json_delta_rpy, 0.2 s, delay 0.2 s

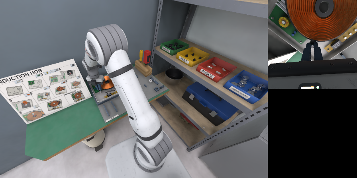R 583 142 63, -1 0 -100, -54 -84 1, 8. Base. Camera -5 118 648, 60 -27 -75, -41 -91 0

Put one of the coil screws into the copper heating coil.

{"arm": {"grip": 0.21}}
